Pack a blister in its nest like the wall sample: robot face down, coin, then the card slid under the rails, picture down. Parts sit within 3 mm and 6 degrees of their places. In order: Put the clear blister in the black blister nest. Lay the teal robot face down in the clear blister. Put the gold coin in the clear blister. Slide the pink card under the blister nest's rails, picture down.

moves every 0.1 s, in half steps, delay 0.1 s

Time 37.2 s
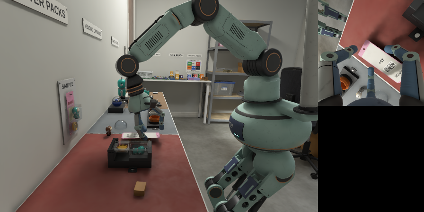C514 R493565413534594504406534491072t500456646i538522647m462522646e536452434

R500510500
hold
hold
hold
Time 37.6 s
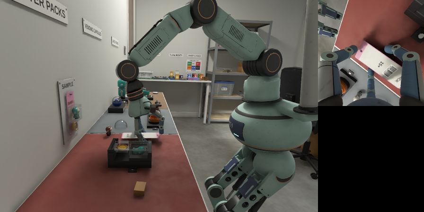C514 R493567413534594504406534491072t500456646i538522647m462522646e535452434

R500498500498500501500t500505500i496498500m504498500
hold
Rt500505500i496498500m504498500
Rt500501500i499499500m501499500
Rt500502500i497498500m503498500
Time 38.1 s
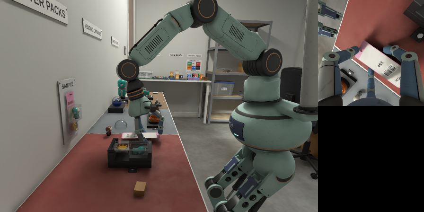C514 R493566413533594503406533491063t500461646i534520647m466520646e536452434

Rt500502500
R502494499
R502486499t500501500m501500500
R500472500
R501464502
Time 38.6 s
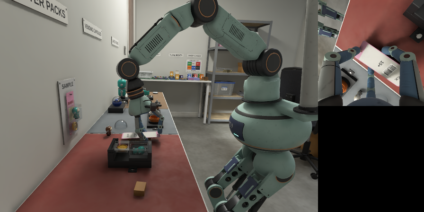C514 R493564413533594503406533491058t500463646i532518647m468519646e537450434

R501466502
R500474500
R499486498
hold
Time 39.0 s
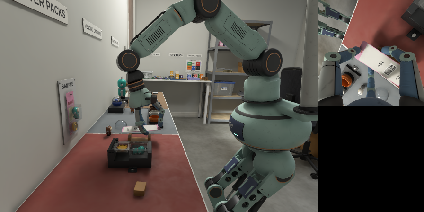C514 R494558413533594503406533491058t500463646i532518647m468519646e538447435

hold
R514494483500502500500
R529488464
R545488445500502500500
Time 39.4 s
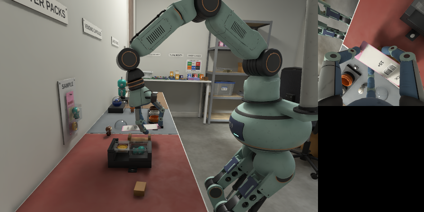C514 R495557410533594503406533491058t500463646i532518647m468519646e540445434

R553496436
R554500431500502500500
R554500431499504498500
R554500431499504498500
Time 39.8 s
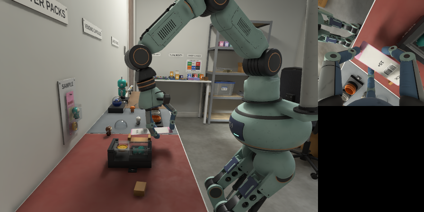C514 R506556396533594503406533493058t500463646i532518647m468519646e545441427

R553500433
R551500437500502500500
R546500444
R534500460499502498500
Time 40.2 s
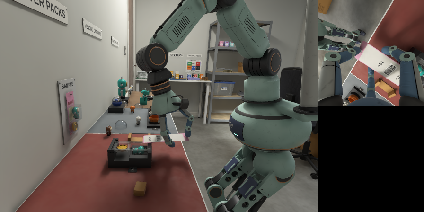C514 R518556382533594502406533495058t500463646i532518647m468519646e550440420

R520500474499502498500
hold
R502500496
R500500500
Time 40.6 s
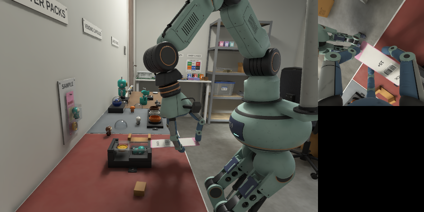C514 R521556377533594502406533495058t500463646i532518647m468519646e551440419

hold
hold
hold
R494512500500502500500
R489522499
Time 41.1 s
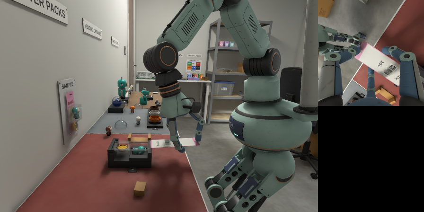C514 R521557377533594501406533496058t500463646i532518647m468519646e551441418

R477516498
R466504498
R460500497
R460500497
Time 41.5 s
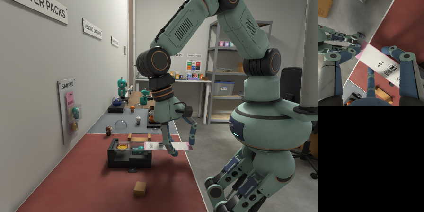C514 R514559377534594501406534496058t500463646i532518647m468519646e547445418

R460502497
R462500499
R467500499
R473500500
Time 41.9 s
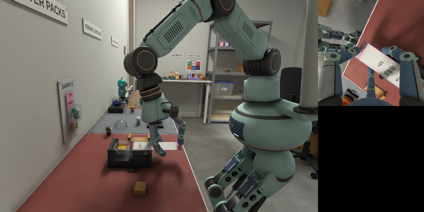C514 R506559376534594501406534496058t500463646i532518647m468519646e544451417

R484500500
hold
hold
hold
hold
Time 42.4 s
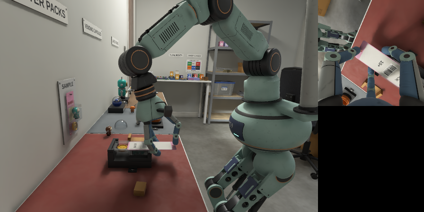C514 R504559376534594501406534496058t500463646i532518647m468519646e543452417

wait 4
Rt500491500i507504500m493504500
Ri508505500m492504500
Ri507504500
hold
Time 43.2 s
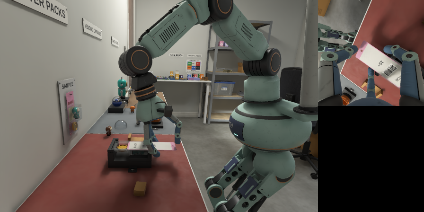C514 R504559376534594501406534496073t500455646i539522647m462522647e543452417

hold
hold
R502500499500500506500
R506498498499500520500
R510494499498500534500
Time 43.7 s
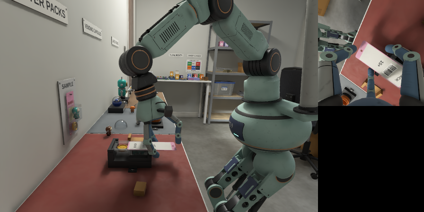C514 R504559376532595501405532496075t500454646i540523647m461523646e543451417

R511494501499500541500
R508494501498500544500
R503494500499500541500
R494494500497500537500
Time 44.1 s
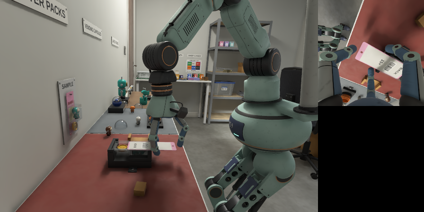C514 R505558376500600500400500496075t500454646i540523647m461523646e555436419

R479496497498500523500
R466498498
R462502499
R465502499
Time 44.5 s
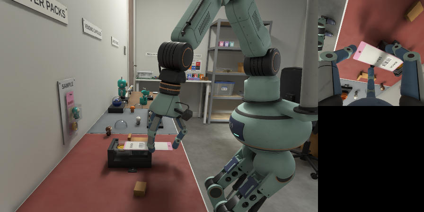C514 R500557376487599499401487495076t500454646i540523647m461523646e555436419

R470500499
R477498498
hold
hold
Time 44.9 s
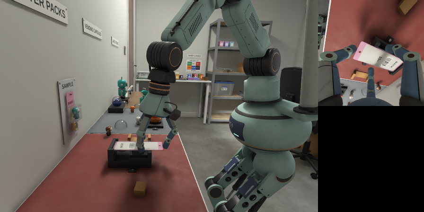C514 R495557376487599499401487496076t500454646i540523647m461523646e553438419

hold
R514480501500500497500t500492500i507504500m492505500
R527456500500500494500t500486500i511506500m489506500
R527428500501500492500t500489500i509505500
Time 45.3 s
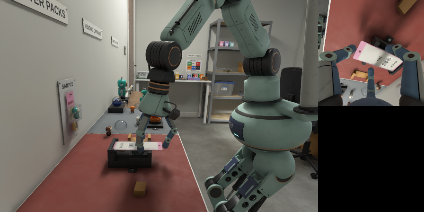C514 R496555376489599499401489496084t500449647i543525647m457525647e555435420

R521408503502500487500t500495500
R515410502501500486500
R513424499499500487500t500501500
R508446501501500492500
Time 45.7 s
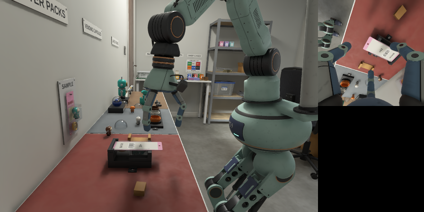C514 R501537376497600500400497496100t500441647i550529647m450528646e560428425

R504464499500500494500
R503484500
R500496500
hold
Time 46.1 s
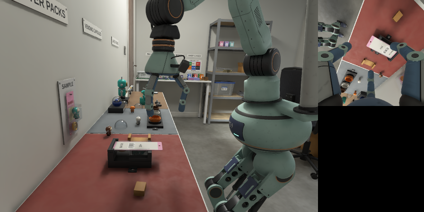C514 R502530376500600500400500496100t500442647i550529647m450529646e561426426

hold
R500500500
hold
hold
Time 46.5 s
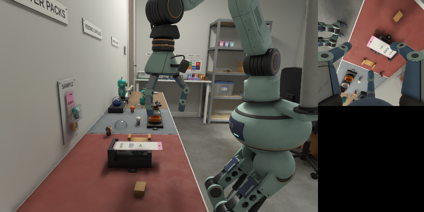C514 R502530376500600500400500496100t500442647i550529647m450529646e561427426

hold
hold
hold
hold
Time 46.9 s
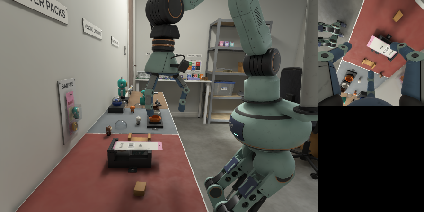C514 R502530376500600500400500496100t500442647i550529647m450529646e561427426

done
